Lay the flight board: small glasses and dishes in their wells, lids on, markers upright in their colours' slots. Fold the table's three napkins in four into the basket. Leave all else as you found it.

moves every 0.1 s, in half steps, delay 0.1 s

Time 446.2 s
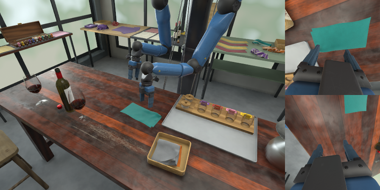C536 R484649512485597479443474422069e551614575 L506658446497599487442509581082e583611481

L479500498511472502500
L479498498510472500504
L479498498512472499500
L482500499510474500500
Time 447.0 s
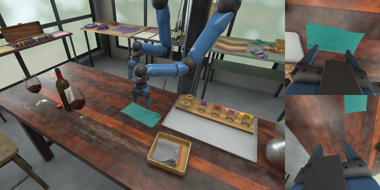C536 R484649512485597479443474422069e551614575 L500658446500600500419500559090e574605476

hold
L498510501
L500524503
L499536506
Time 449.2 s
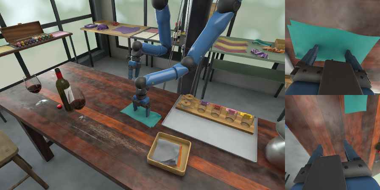C536 R484649512485597479443474422069e551614575 L499679448500600500420500560090e573604476

L500508500
hold
hold
L500510500
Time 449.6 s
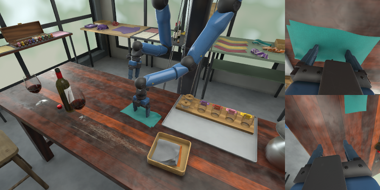C536 R484649513485597479443474422069e551614575 L499679448500600500420500560090e572604476

L501510502500500500495
L501508502
L500508500
hold
L502508499500500500495
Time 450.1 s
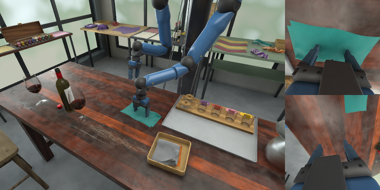C536 R484649513485597479443474422069e551614575 L499679448500600500420500560085e572604476

hold
L502510499500500500494
hold
R499500498 L503508500500500500495
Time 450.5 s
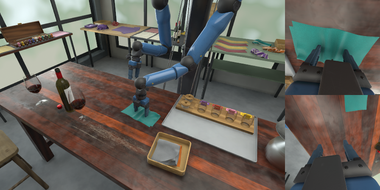C536 R484649513485597479443474422069e551614575 L499679448500600500420500560075e572604476

hold
L502510499500500500494
hold
L502508499500500500495
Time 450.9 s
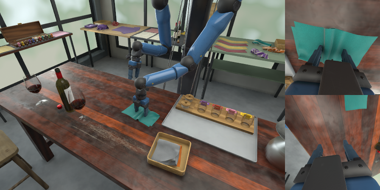C536 R484649513485597479443474422069e551614575 L499679447500600500420500560065e572604476

hold
L502510499500500500494
hold
L503510500500500500495
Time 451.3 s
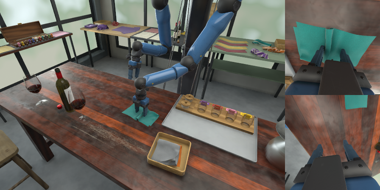C536 R484649513485597479443474422069e551614575 L499679447499600500420500560055e572604476

hold
L503508500502500499494
hold
L502510499500500500495
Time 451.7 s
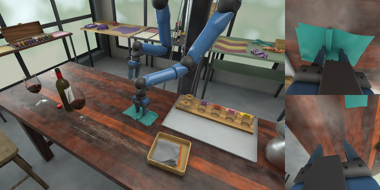C536 R484649512485597479443474422069e551614575 L499679447500600500420500560045e572604475

hold
L503510500500500500494
hold
L502508499500500500494
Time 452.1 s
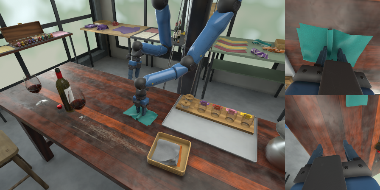C536 R484649513485597479443474422069e551614575 L499679447500600500420500560036e572604475

hold
L503510500500500500494
hold
L503510500500500500495
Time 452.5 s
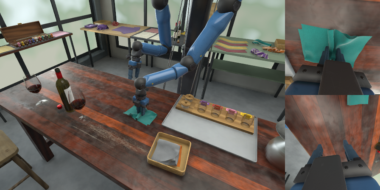C536 R484649513485597479443474422069e551614575 L499679447499600500420500560025e572604475

hold
L500510500502500499493
hold
L503508500500500500495
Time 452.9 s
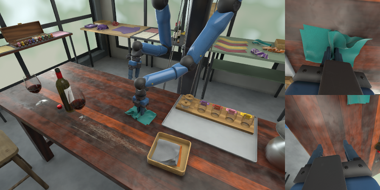C536 R484649513485597479443474422069e551614575 L498679447500600500420500560015e571603475

hold
L502510499500500500496
hold
L503508500
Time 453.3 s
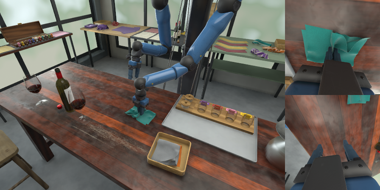C536 R484649513485597479443474422069e551614575 L498679447499600500420500560007e571603475

hold
hold
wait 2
L502510499
hold
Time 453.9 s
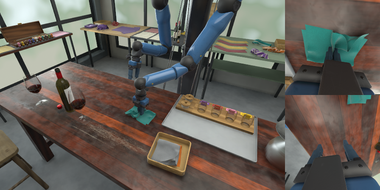C536 R484649513485597479443474422069e551614575 L498679447499600500420500560007e571603475

hold
L502508499
hold
hold
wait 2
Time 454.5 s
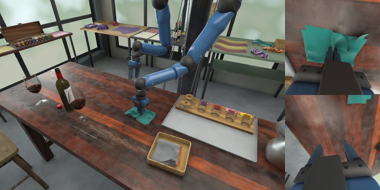C536 R484649513485597479443474422069e551614575 L498679447499600500420500560007e571603475

hold
hold
L503510500
hold
hold
L503508500
hold
hold
L503510500
hold
hold
L502508499
hold
hold
L503510500
hold
L503508500
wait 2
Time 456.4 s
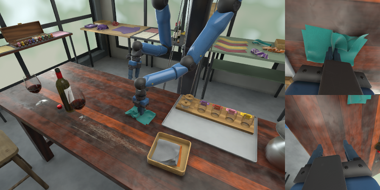C536 R484649513485597479443474422069e551614575 L498679447499600500420499560007e571603475

hold
hold
hold
hold
L503510500
hold
hold
L503508500
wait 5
L503510500
hold
hold
L503508500
hold
hold
hold
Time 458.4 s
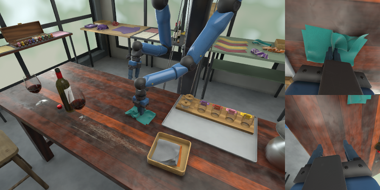C536 R484649513485597479443474422069e551614575 L498679447499600500420499560007e571603475

hold
hold
L503510500
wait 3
L500500500
hold
L500498500
L503494500
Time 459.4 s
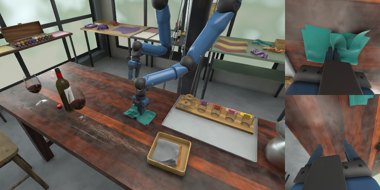C536 R484649512485597479443474422069e551615575 L498679446500600500420500560006e571603475

L503492500500498500500
L501488502
L500482500
L500478500
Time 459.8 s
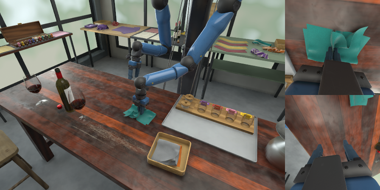C536 R484649512485597479443474422069e551614575 L499677447499600500419500559006e572604475

L500474500
L500474500
L500474500
L500472500
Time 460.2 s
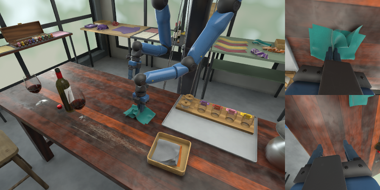C536 R484649512485597479443474422069e551614575 L499672447499600500419500559006e573604476

L500474500
L500480500
L500488500
hold
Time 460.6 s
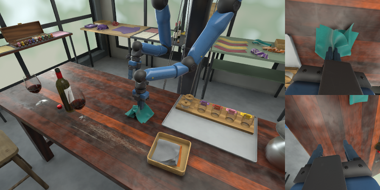C536 R484649512485597479443474422069e551614575 L499666447499600500419500559006e573605476

hold
hold
L500486500
L500472500500498500500
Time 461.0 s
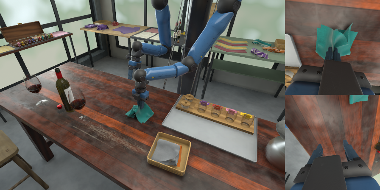C536 R484649512485597479443474422069e551614575 L499666447500600500419500559006e573605476

L500464497500496500500
L500460497500494500500
L500456497500494500500
L501456494500494500500
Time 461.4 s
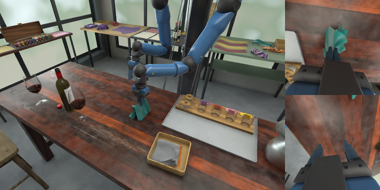C536 R484649512485597479443474422069e551614575 L499657446499600500418500557006e573605476

L501458487500492500500
L502462479498488501500
L502468469495480504500
L503474460492472503500
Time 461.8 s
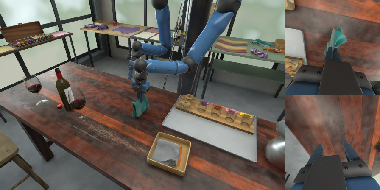C536 R484649512485597479443474422069e551614575 L499648442498600499413499550006e572604474

L502478456492470503500
L503482453494470505500
L502482449492470506500
L503482450492472506500
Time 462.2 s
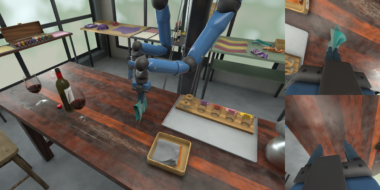C536 R484649512485597479443474422069e551614575 L499644432496600493404498529006e572603471

L502486459494476505500
L502490469495480504500
L501494482497488502500
hold
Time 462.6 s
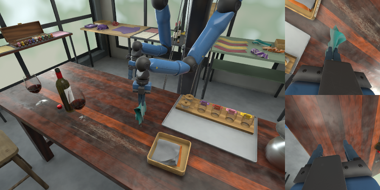C536 R484649512485597479443474422069e551614575 L500641424494599488401496512006e572602469

hold
hold
hold
hold
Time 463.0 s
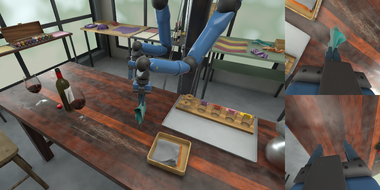C536 R484649512485597479443474422069e551614575 L500641424494599487401496511006e572602468

hold
hold
hold
hold
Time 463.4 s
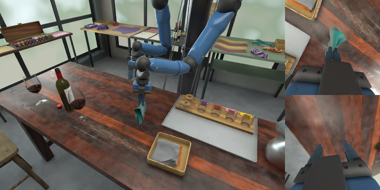C536 R484649512485597479443474422069e551614575 L500641424494599487401496511006e572602468

hold
hold
L504498485498494501500
L506496468496488505500
L507496452496480508500
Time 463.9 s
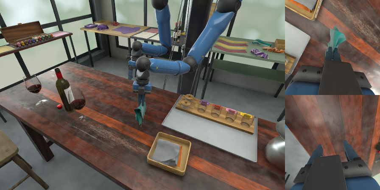C536 R484649512485597479443474422069e551614575 L500641423494599487401496510006e572601468

L509496438494474509500
L511494430494472509500
L512494429496470511500
L512496429494470512500
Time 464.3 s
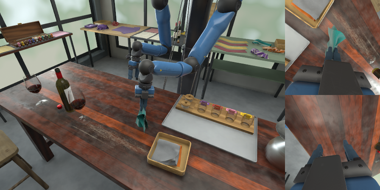C536 R484649512485597479443474422069e551614575 L502640410491598482401489492006e573600464

L512494429493472510500
L513494431494472509500
L516496431494470509500
L516498431493470510500
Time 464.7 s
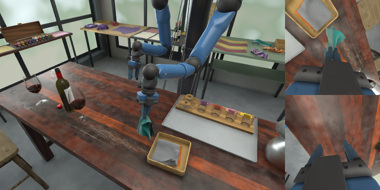C536 R484649512485597479443474422069e551614575 L505639394488596475406481471006e573598458

L517496433494472512500
L520498436495472514500
L522500439497472512500
L522500442497472512500
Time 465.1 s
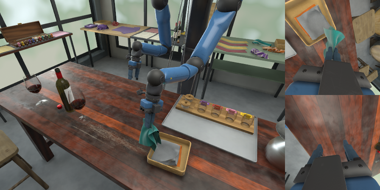C536 R484649512485597479443474422069e551614575 L509639379486594469417471451006e574596452

L523500441498472514500
L524502442498472514500
L526502444498472514500
L528504444498472514500
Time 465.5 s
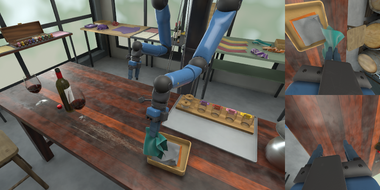C536 R484649512485597479443474422069e551614575 L514639366484592464433463435006e576593447

L528504444499472516500
L528504444499472516500
L527502445498474514500
L522504456498478511500
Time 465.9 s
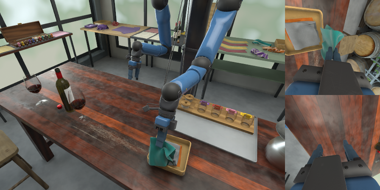C536 R484649512485597479443474422069e551614575 L520640353482590460453456423006e579591441

L516502468499484508500
L510500483498492504500
hold
hold
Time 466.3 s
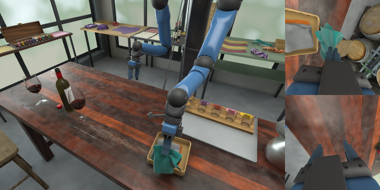C536 R484649512485597479443474422069e551614575 L524641346482588457466453419006e580588438

hold
hold
hold
hold
hold
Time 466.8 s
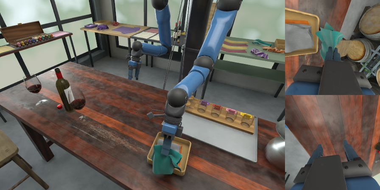C536 R484649512485597479443474422069e551614575 L524641346482588456466453419006e580589438

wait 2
L501510504498500501500
L500520507497500502500
L503528510494500502500
L504530512492500503500
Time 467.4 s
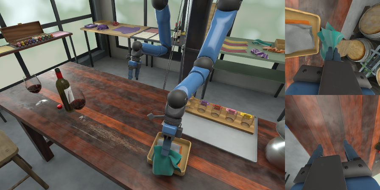C536 R484649512485597479443474422069e551614575 L524644347481587455466451420006e581590439

L506532518492500503500
L507526520492500503500
L508522521494500502500
L509520523496500501500
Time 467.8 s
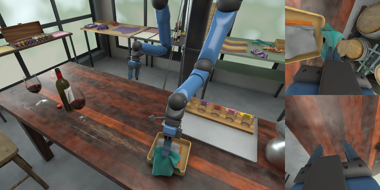C536 R484649512485597479443474422069e551614575 L526651351479584450467446423006e584596445

L512518526497500502500
L513516528495500504500
L510516527
L510514527496500501500
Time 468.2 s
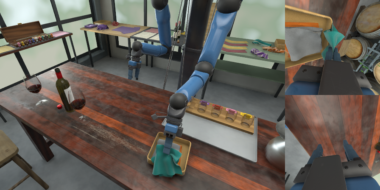C536 R484649512485597479443474422069e551614575 L528655357478582447468443424006e588602451

L512512526496500501500
L512514526497500502500
L509514523497500502500
L509514523496500501500
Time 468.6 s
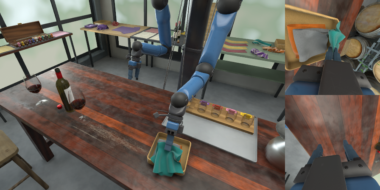C536 R484649512485597479443474422069e551614575 L530658362477580445469440426006e591607458

L511512524496498501500
L511512524497500502500
L509514523495500504500
L511514522
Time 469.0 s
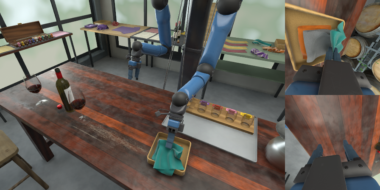C536 R484649512485597479443474422069e551614575 L533661368476578443470438428006e595610464

L510514520496500501500
L509514518
L506514518498500501500
L507512517498500501500
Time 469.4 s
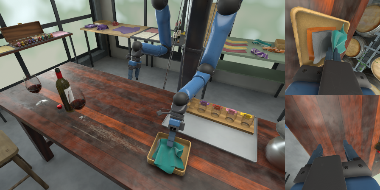C536 R484649512485597479443474422069e551614575 L535664372475576441470436429006e598613469

L506512515498500501500
L506514515498500501500
L507514512497500500500
L507514512496500501500
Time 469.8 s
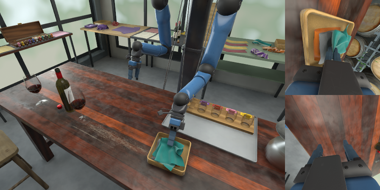C536 R484649512485597479443474422069e551614575 L536667375475575440471434430006e601614472

L505514514
L504512512
L503506508
hold
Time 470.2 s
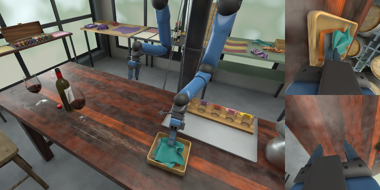C536 R484649512485597479443474422069e551614575 L537670378474574438471433431006e603615475

hold
hold
hold
L499490496
L496480491504500499500
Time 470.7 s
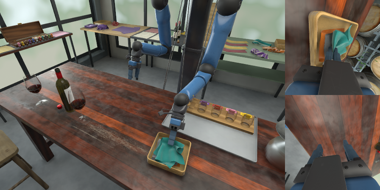C536 R484649512485597479443474422069e551614575 L537670378474575438471433431006e603615475

L494476489506500498500
L494474489506500498500
L495474486505500496500
L495474486505500496500
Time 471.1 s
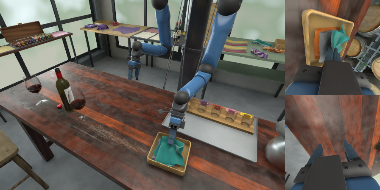C536 R484649512485597479443474422069e551614575 L536664376475577441470436429006e601614473

L496472488504500499500
L496472491504500499500
L496472491506500498500
L496470491506500495500
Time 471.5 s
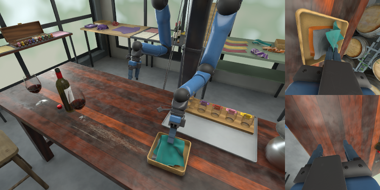C536 R484649512485597479443474422069e551614575 L535658373476580444469439427006e599613469

L497466492508504494500
L495460494508508491500
L499460496510508490500
L498458497510508490500
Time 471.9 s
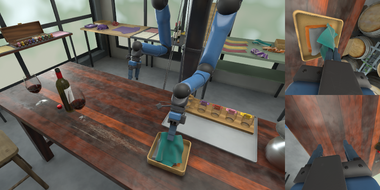C536 R484649512485597479443474422069e551614575 L534650371479584450463446424006e595611464

L498458497510508490500
L499458498511506492500
L498462504511508492500
L497468510510510490500
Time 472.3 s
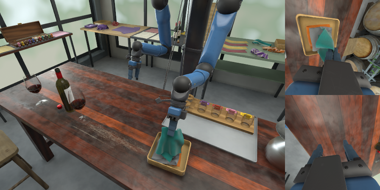C536 R484649512485597479443474422069e551614575 L534641371482589458456455423006e592607459

L496478511504516489500
L494486509500524490500
L494492509498530491500
L494494509498534491500
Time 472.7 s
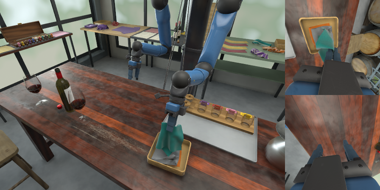C536 R484649512485597479443474422069e551614575 L533637373483591463441461429006e589605456

L496496511499534488500
L496496511497534490500
L495498514497534490500
L496498515497532490500
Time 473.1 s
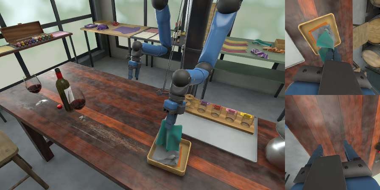C536 R484649512485597479443474422069e551614575 L532636376481592466422465448006e589605456

L493498515498532491500
L493500515498534491500
L493500515497534490500
L493500518497534490500
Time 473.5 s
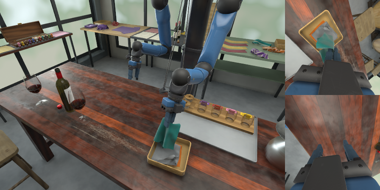C536 R484649512485597479443474422069e551614575 L530636379480593470409471471006e589605456

L493498518497534490500
L495498516497534490500
L495500514498534491500
L495500514500532490500
